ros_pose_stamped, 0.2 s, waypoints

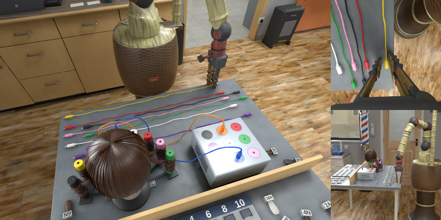R 331 291 21, 0 3 -100, -100 -5 0, 23. Base. Camera 1037 -115 674, -66 14 -74, 23 97 -2
pose: {position: {x: 0.3309, y: 0.2907, z: 0.0210}, orientation: {x: -0.724, y: 0.690, z: 0.010, w: 0.011}}
gripper: {position: 0.0229}
base: {forward: 0.0000, left: 0.0000, turn_left: 0.000}

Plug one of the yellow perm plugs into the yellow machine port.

pose: {position: {x: 0.3300, y: 0.2901, z: 0.0210}, orientation: {x: -0.723, y: 0.690, z: 0.010, w: 0.011}}
gripper: {position: 0.0000}
